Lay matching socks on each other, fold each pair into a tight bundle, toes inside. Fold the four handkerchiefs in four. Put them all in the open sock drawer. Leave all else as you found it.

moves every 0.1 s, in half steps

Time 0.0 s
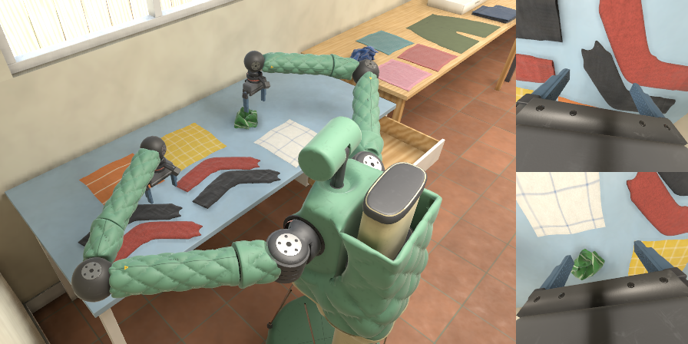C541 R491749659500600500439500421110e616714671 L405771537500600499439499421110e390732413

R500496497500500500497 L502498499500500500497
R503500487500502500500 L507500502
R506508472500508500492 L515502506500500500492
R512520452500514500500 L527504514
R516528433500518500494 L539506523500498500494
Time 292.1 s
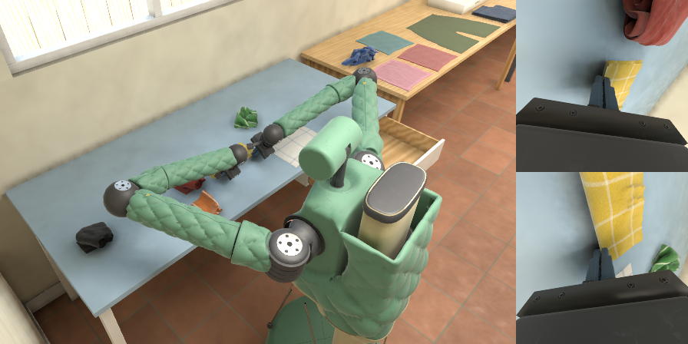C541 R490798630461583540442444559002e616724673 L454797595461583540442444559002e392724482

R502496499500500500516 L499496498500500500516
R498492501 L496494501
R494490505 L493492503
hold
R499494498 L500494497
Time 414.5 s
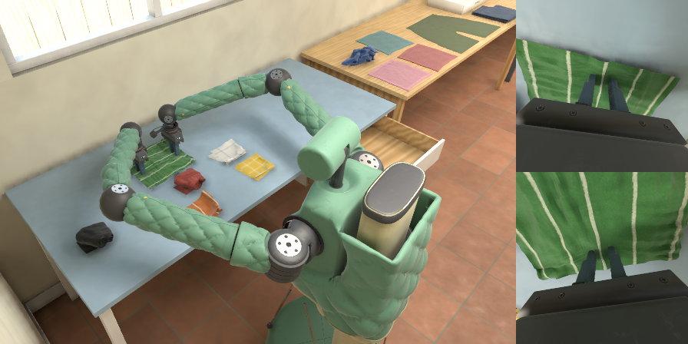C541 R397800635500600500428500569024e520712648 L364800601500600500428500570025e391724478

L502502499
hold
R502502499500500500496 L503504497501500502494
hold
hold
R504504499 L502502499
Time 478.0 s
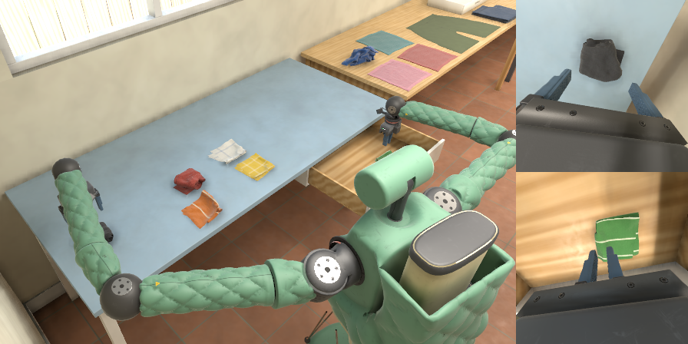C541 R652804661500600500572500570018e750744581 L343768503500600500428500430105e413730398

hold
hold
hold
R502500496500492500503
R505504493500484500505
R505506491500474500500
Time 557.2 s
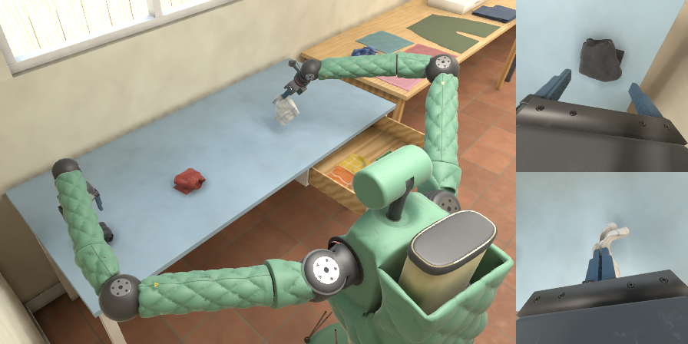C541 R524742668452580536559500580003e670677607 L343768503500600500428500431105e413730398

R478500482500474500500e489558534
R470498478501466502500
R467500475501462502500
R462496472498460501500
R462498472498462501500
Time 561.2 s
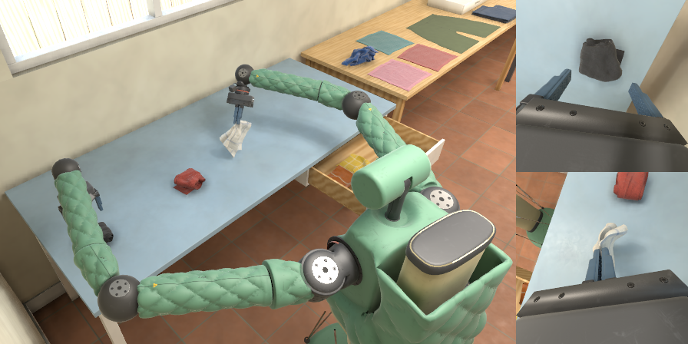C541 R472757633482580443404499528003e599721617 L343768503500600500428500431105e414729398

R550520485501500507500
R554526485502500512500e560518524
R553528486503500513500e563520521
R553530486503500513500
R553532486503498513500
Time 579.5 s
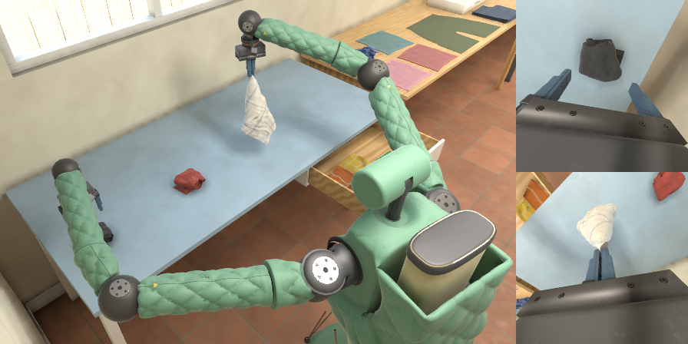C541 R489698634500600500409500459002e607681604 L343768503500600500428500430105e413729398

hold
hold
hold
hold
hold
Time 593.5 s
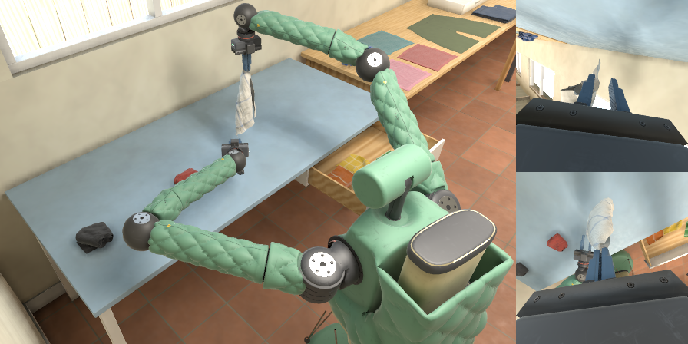C541 R485693638500600500589500546002e600663589 L470768619493526596400500493027e413733457

L510512548
L515504534
L514498517
hold
hold
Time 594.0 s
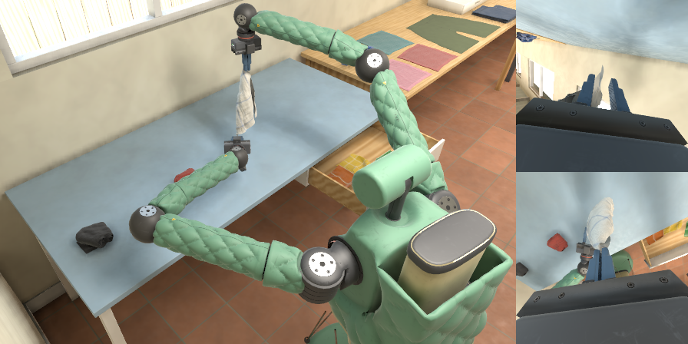C541 R485693637500600500589500546002e600663588 L472771627493526596400500493027e415734465

hold
hold
hold
hold
hold
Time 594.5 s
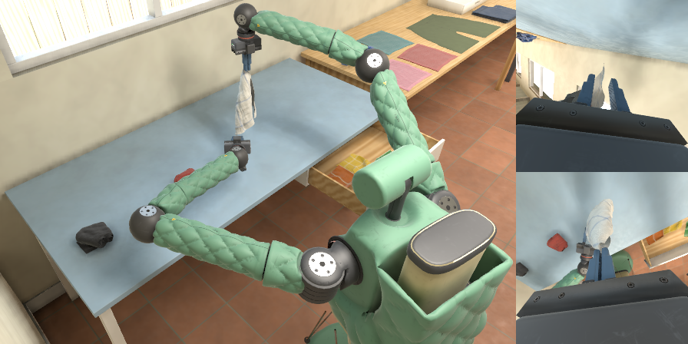C541 R485693638500600500589500546002e600663589 L472771627493526596400500493027e415734465

hold
hold
hold
hold
hold
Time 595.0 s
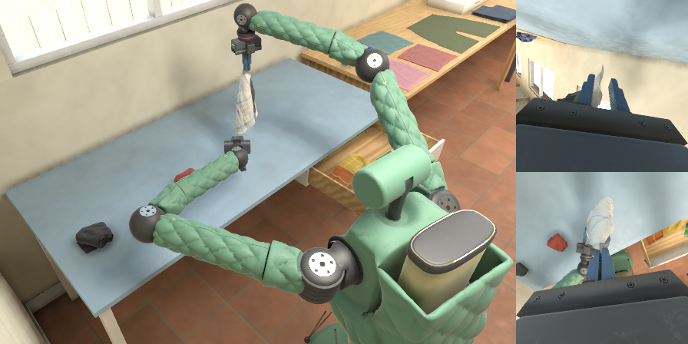C541 R485693638500600500589500546002e600663589 L472771627493526596400500493027e415734465

hold
hold
hold
hold
hold
hold
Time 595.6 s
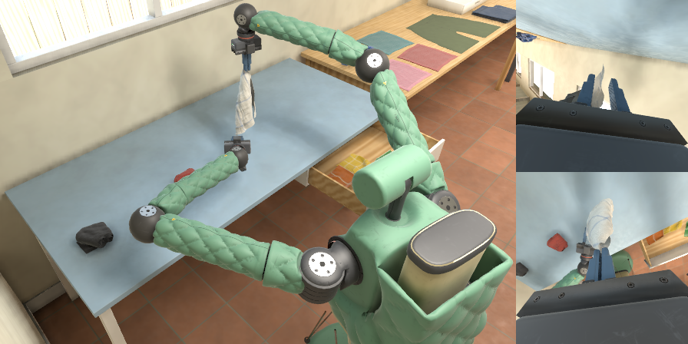C541 R485693638500600500589500546002e600663589 L472771627493526596400500493027e415734465

L501500514500502500497
L500502528
L500504536500500500500
L499504534e511510540
L501502520e507504525
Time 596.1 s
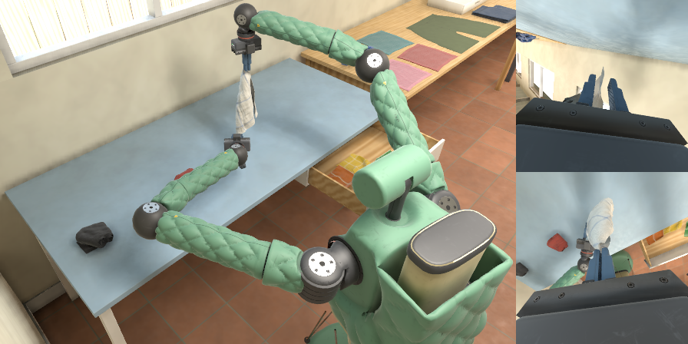C541 R485693638500600500589500546002e600663589 L471772633494526596400500494024e416735470

L502498506
hold
hold
hold
L503498500
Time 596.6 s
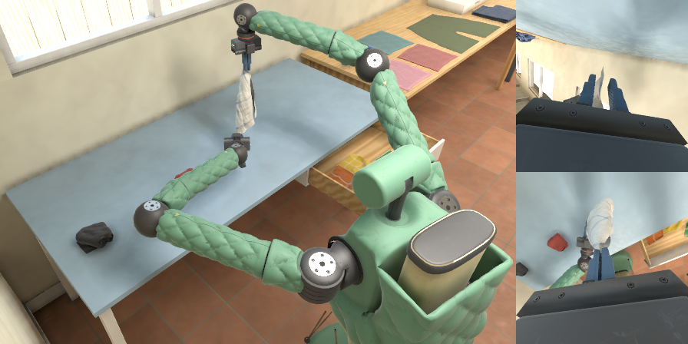C541 R485693637500600500589500546002e600663589 L471772634494526596400500494024e417735471

hold
L503496500500500500476
hold
hold
hold
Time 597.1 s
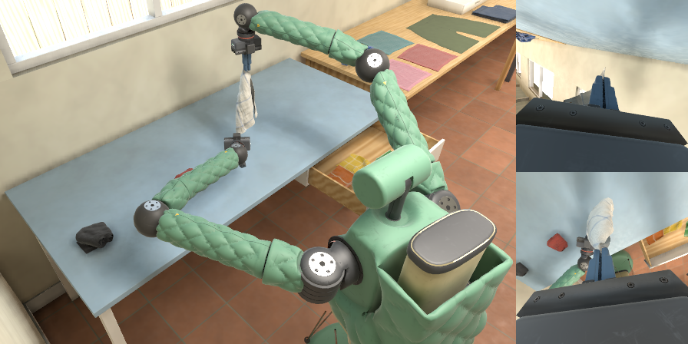C541 R485693638500600500589500546002e600663589 L471772634494526596400500494002e417735471

hold
hold
hold
hold
hold
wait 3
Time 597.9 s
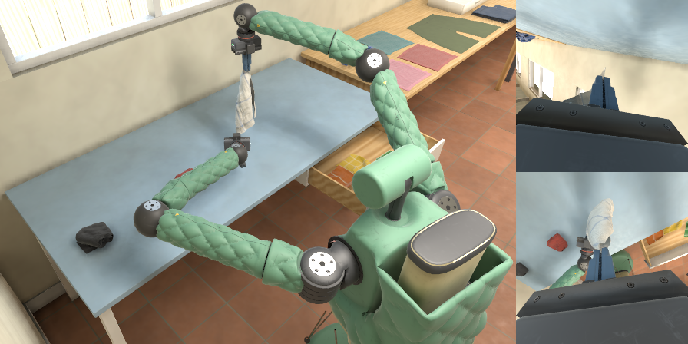C541 R485693638500600500589500546002e600663589 L471772634494526596400500494002e417735471

R503498507501504502500 L499498493494502502500
R502500519501508502500 L495496484487504503500
R502504532500510503500 L490492478478506502500
R501508540500512503500 L486490470473506501500
R502512547501514504500 L486488467468508502500
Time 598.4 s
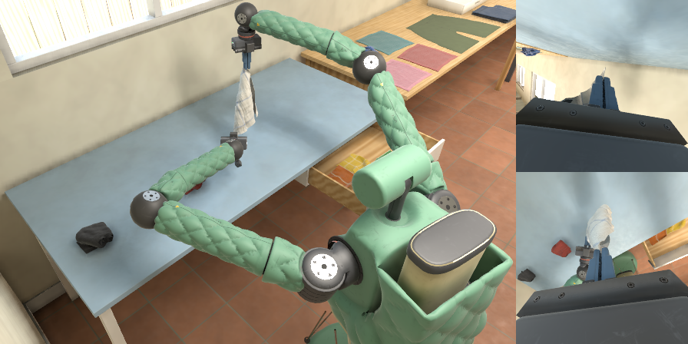C541 R484694644498600500592501540002e598666590 L469771630497538592400498497002e418721468

R499514547501514504500 L486486467468508502500
R498518548501514504500 L484480467467508504500e542368502
R495518545503514503500 L485482466467508504500e544388503
R495520545503514503500 L486478467468508505500e539414507
R492524545501514504500 L485476466468506505500e525446503
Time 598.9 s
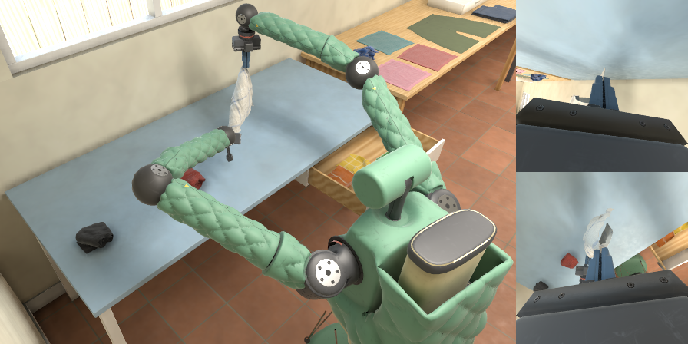C541 R482700657495600501596504527002e593672592 L464767621501564577400495506002e426692464

R494526546500516503500 L488474469471506505500e508482501
R494528546500516503500 L491474466471506505500e494510499
R492532545501514504500 L491470466472508507500
R493532542501512504500 L491466469472508507500
R497536541501514504500 L492460471471508508500
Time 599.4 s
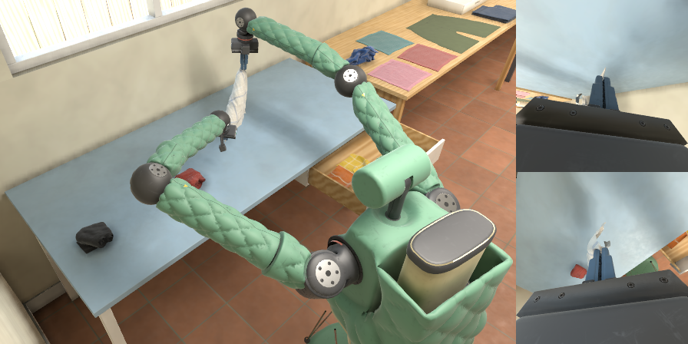C541 R479708669492600501599507514002e584681594 L460760613501581558401492514002e427687461

R498538535501514504500 L493462475469506507500
R497540531501514504500 L492458478469506507500
R497542525501514502500 L492458481469506509500e522482536
R499542521501514502500 L487458484470506511500e527478543
R501544520501514504500 L486454488470506511500e530476547
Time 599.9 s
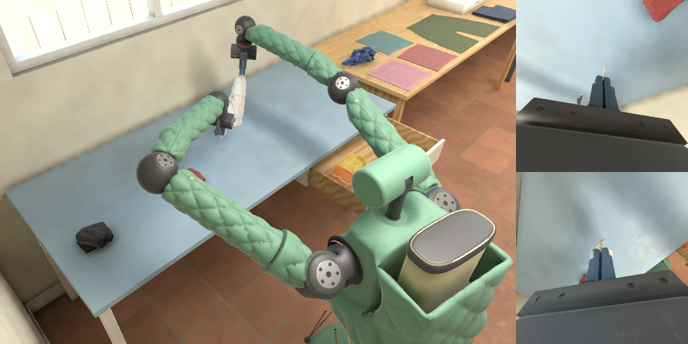C541 R477719677490599503600510501002e579690595 L457750608497594535403489522002e432681464

R502546519499514506500 L485454491470506511500
R502548519501514504500 L483452495472504513500
R501550514500514503500 L480450498472504513500
R500550510500514503500 L482450499470504511500
R499542506500512503500 L484456500475504510500e536488561
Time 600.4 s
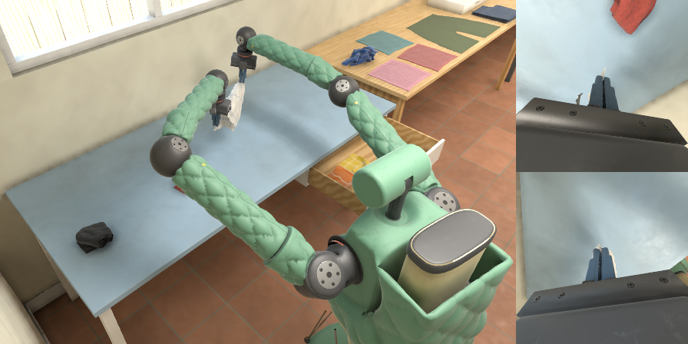C541 R476732682488599504599513489002e581695599 L452738607489599510405487529002e440674474

R503528503500508503500 L490466500482504507500e530492550
R504514499500504503500 L494478499491502505500e517500537
hold
hold
hold
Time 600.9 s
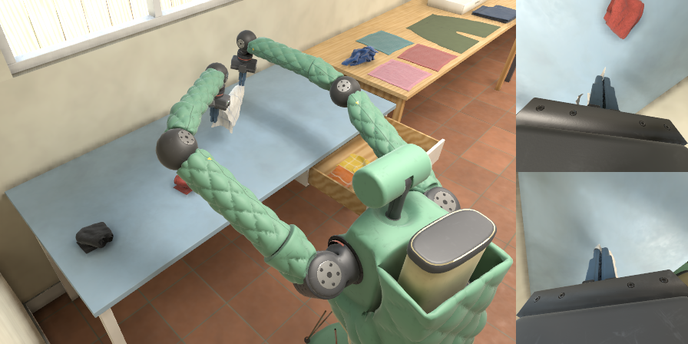C541 R475735683486599504598514486002e582696601 L450735607487599504406486531002e444671478

hold
hold
hold
L504496499
hold
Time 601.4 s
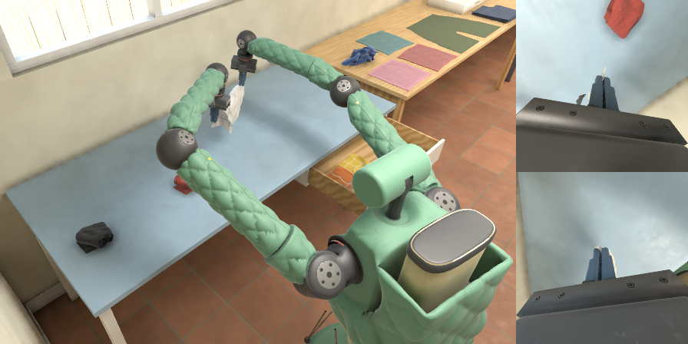C541 R476735683486599504598514486002e582696601 L450735608487599504406486531002e444671478

hold
hold
hold
hold
hold
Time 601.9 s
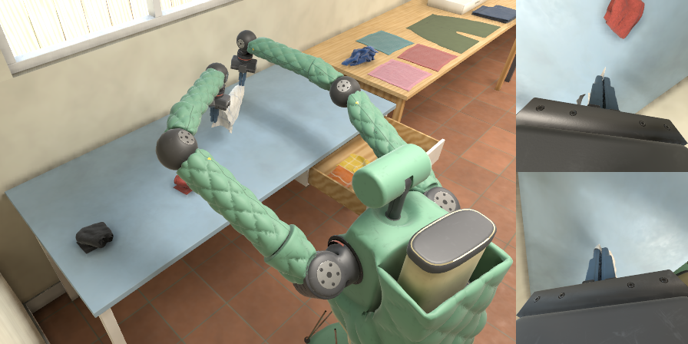C541 R475735683486599504598514486002e582696601 L450735608487599505406486531002e444671478

hold
hold
hold
L502496499
R497502500501500502500 L494500502500500503500
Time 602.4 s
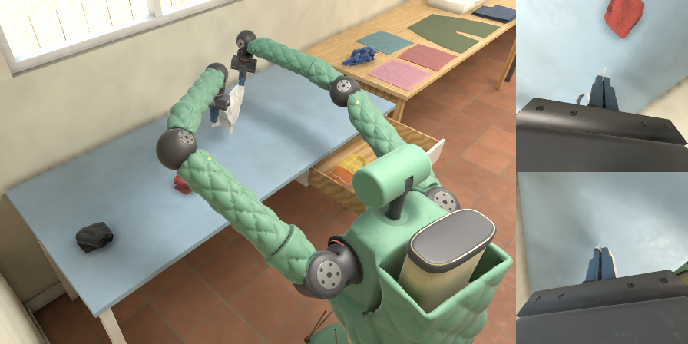C541 R475735683486599504598514486002e582696601 L450735608487599505406486531002e444671478

R487508503502500506500 L484506505502500506500
R474518506503500510500 L472516510503502510500
R468522508504502512500 L462520510504502512500
R462524507506502513500 L459524513504500515500e490534526
R462526507505500516500 L460526511505500516500e482544525
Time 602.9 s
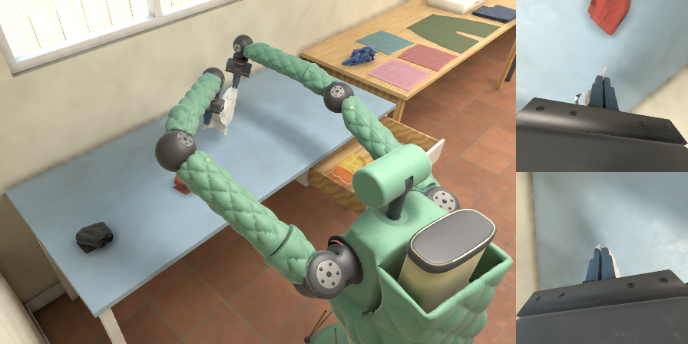C541 R466741686477597507596524486002e576702600 L441740611477597507408476530002e443674479

R469530509507500518500 L466530509505500516500
R475534507507500518500 L472532510505500516500
R481538505505500516500 L478538508505500516500
R487542503504500515500 L485540507505500516500e489536524
R502540499503500510500e503528513 L499538498504500512500e481548521
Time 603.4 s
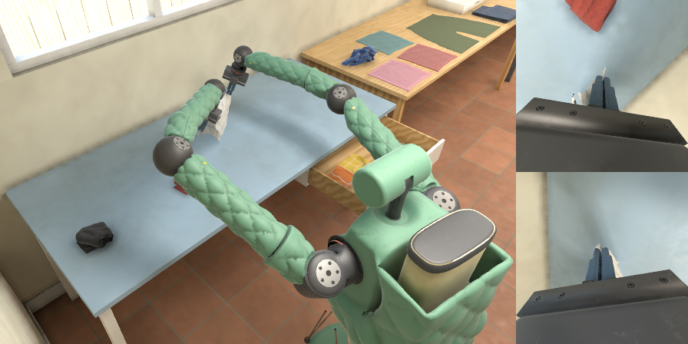C541 R459751688464593511592537488002e580706603 L435750613465593512412463529002e440679481

R519532495503500507500 L518534493502500506500e484540518
R534524488 L534526488
R544522485 L546522486
R547522485 L546522486
R543526486 L541526487500500503500
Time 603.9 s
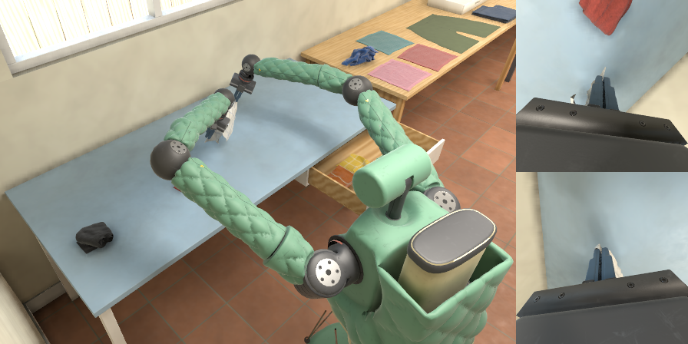C541 R468759685462592512591539488002e596700609 L443758610463592513413461529002e437682480

R540530486 L538530487
R538530487500500503500 L538532487e505512522
R540530489 L540530486501500502500e506510521
R541528487500500503500 L540528486e506510523
R540526486503500503500 L538526487501500504500
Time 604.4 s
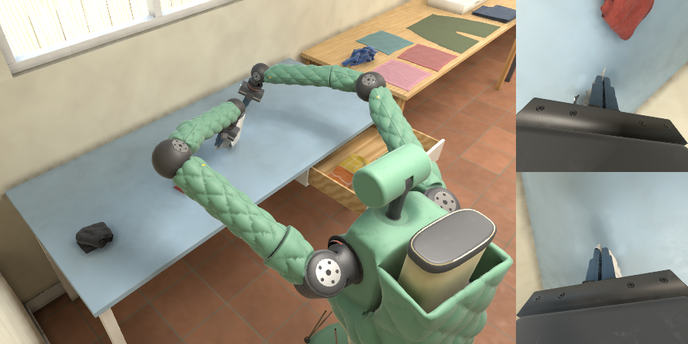C541 R477767682460591513590541488002e609698613 L452767607461591513413459528002e438682481

R538528487501500504500 L537528488501500504500
R536530487501500504500 L538530487501500504500
R537532488501500504500 L537532486501500504500
R536530487502500506500 L537532488502500506500
R538528487 L537530488502500506500
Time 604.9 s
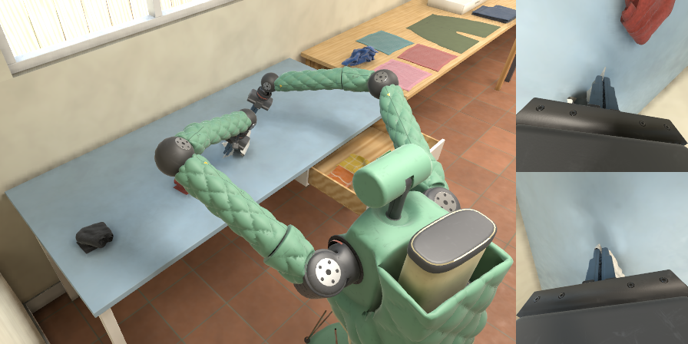C541 R486776679456589514588545489002e621697616 L462775604457589514415455528002e439683485

R537528488501500504500 L536528487501500504500e512510531
R536530487502500506500e529532517 L536528487501500504500
R536532487502500506500e536544522 L536528487502500506500
R536530487502500506500 L536530487502500506500
R535532490502500506500 L536532487502500506500
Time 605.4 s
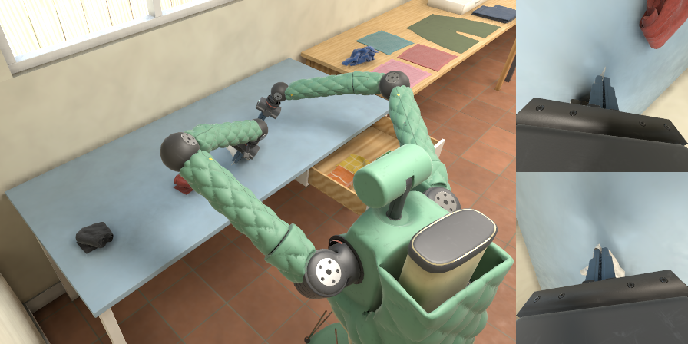C541 R495784676452586516586550490002e634700619 L470784601453587516418450527002e442682489

R536530487502500506500 L534532488502500506500e499536534
R534528485502500506500 L536530487503500507500e491550533
R534528485502500509500e535540515 L534530485502500509500e496544534
R533530486502500509500e542556520 L533530486502500509500e509528537
R532532489502500509500 L531530488502500509500e516518539
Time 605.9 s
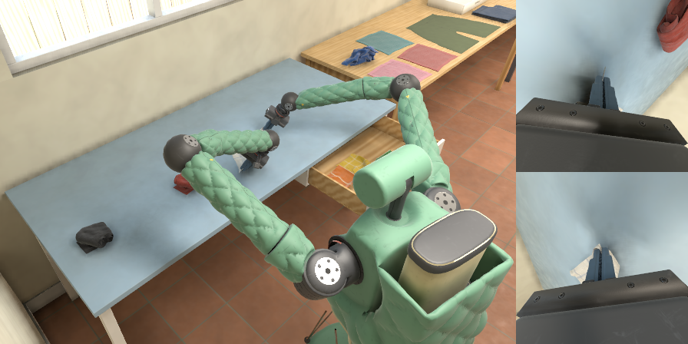C541 R504793673446583517583555491002e646705622 L479792598447583517421444526002e443689495

R522526492 L522528492
R511522494 L511522494
R502512496 L502514496
hold
hold
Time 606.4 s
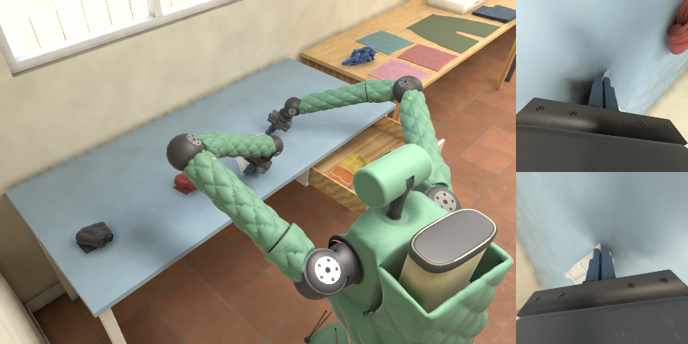C541 R506797673445582517582557491002e649707622 L481797598446582518422443526002e444691499

hold
L500496497
hold
R497496497 L496496495
hold
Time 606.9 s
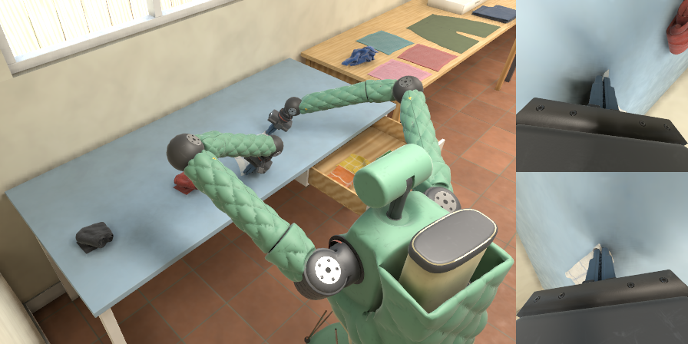C541 R506797673445582517582557491002e649707622 L481797598446582518422443526002e444690499

R497496497
L499498496
hold
R500496497501500502516 L499498498501500502516
R496494498 L496494498
R490490498 L492490499
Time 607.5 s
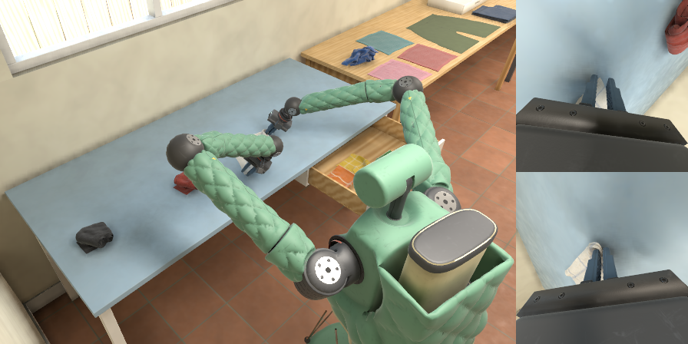C541 R505797673444581518581558491016e649708622 L481796597445582518422442526018e444690498

R490490498
L496496498
L499498498
hold
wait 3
R512488493 L510490497
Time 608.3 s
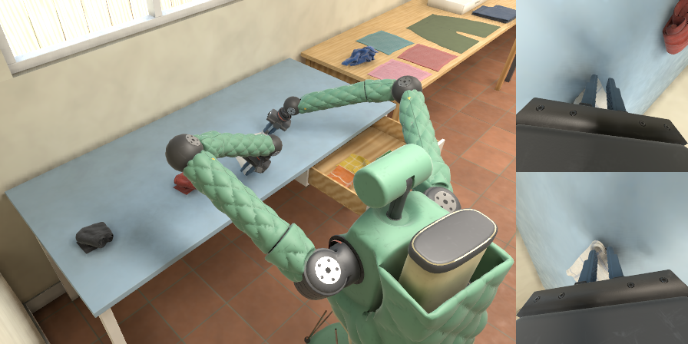C541 R505796673445581518581557491018e648707622 L480796598445582518422442526018e443690498

R524478491 L519478495
R525458490500500497500 L525460490500498497500e507490502
R518446488497500493505 L524448486501494492503e502484490
R502440486494502487500 L516446479503488485500
R489444486492506481504 L504452473502482478506
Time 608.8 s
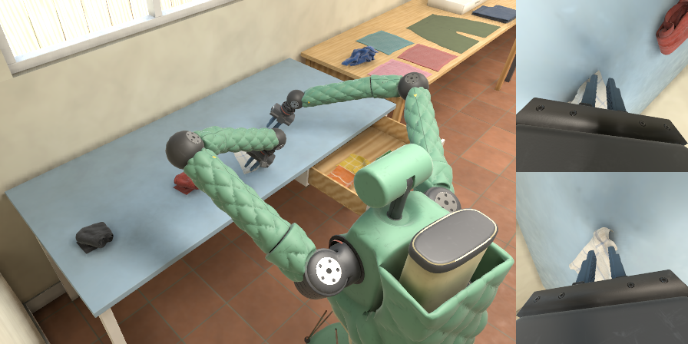C541 R509787671448584516584553490023e652702621 L485786595449584516419446522018e444685494

R473444483490506478500 L495454471503480475500
R468444479490506478503 L489454468504478473508
R463458476490506478500 L490452465503478475500
R459472474492506478500 L487452464503478475500e470510450
R450488473492506478500 L482460468501476476500e473512457
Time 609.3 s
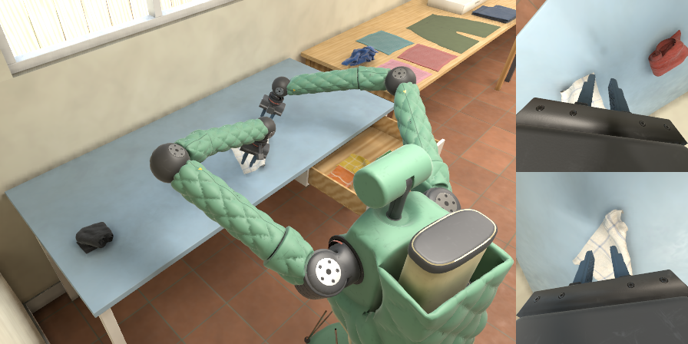C541 R501776666467594511592535481030e636694617 L483775587467594511406466504026e435686480

R444498476492506481503 L480468472500474477504e476516468
R437504476493506482500 L478474476496476480500
R434508476495506484500 L477478478498478481500
R433506474496504485500 L480480478497480484500
R434506476494504487500 L481478479499482486500
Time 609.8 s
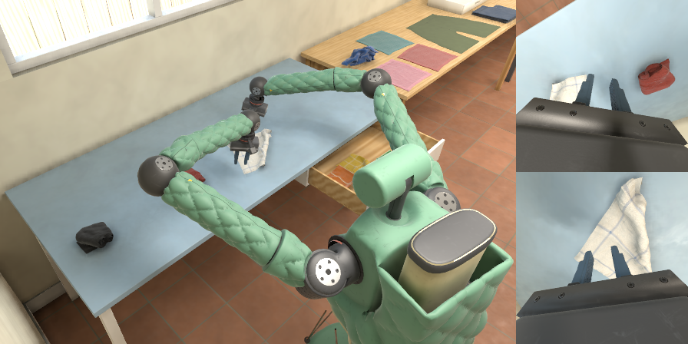C541 R486777661481598506595520475033e611695613 L477770582481598505403482486030e429689469

R434508476496504488500 L479478481498484488500
R434510479496504488503 L478480482498484488504
R434510479497504490500 L479482484498486488500
R433514477497504490500 L477484485498486488505e489514483
R433514477497504490500 L477484485498486488500e490514485
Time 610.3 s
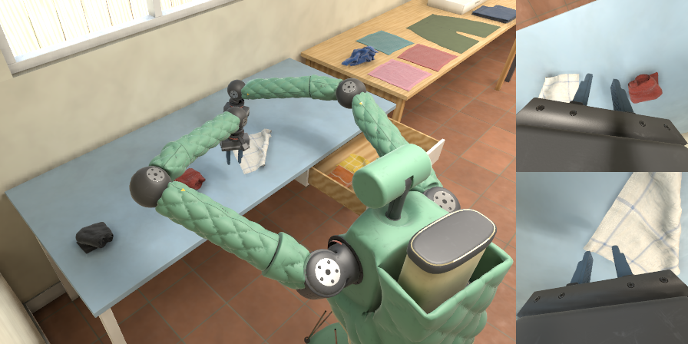C541 R466781655493600502595507471036e587703606 L471765577493600501404494471035e425691461

R436514477497502490500 L480482485500486490500e490514485
R449510482497502493500 L484486487501490492500e491516489
R466508486499502496500 L490488490499492493500
R485502494 L496492495
hold
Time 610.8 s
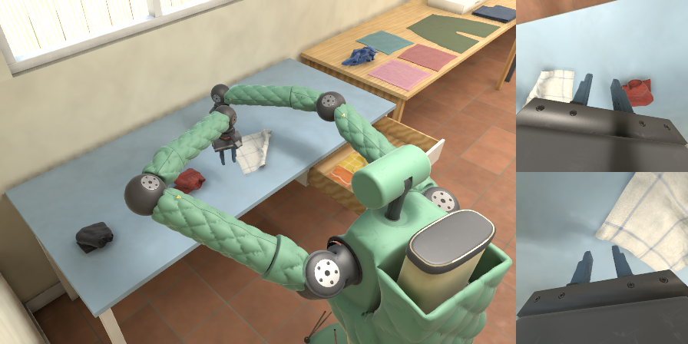C541 R454784651500600500595500469036e570712599 L466762574501600500407501463035e424693456

R504496499500500500500
hold
hold
hold
hold
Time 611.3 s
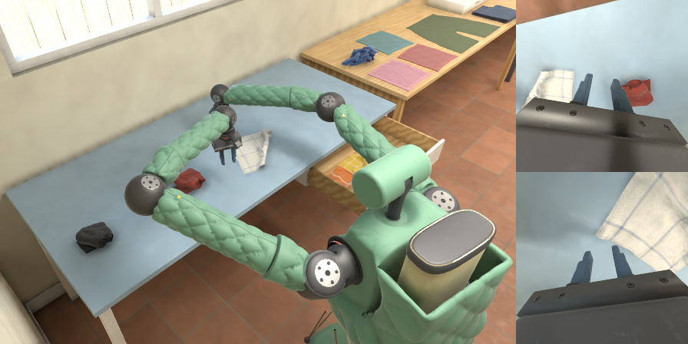C541 R454784651500600500595500469036e570712598 L466762574500600500407500463035e423693455

L506496501
L507496502
hold
hold
hold
R503498500500496500500 L509506508
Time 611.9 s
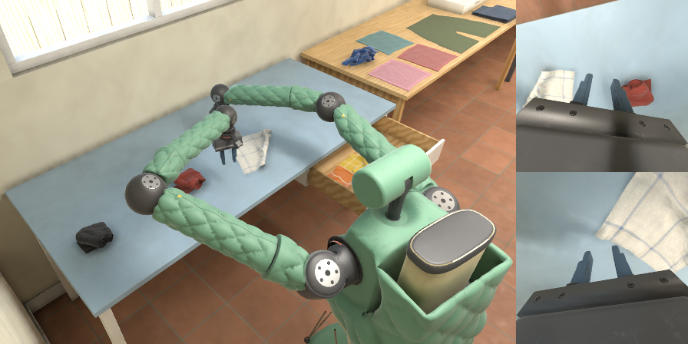C541 R454784651500600500595500469036e570712599 L467762575500600500407500463035e424693456

R504500502500490500500 L515516519500498500500
R505502506500482500500 L524528532500496500500
R506504508500478500500 L530534540500496500500
R506506508500476500500 L532540543500496500500e514514568
R506506508501474502500 L532540543501496502500
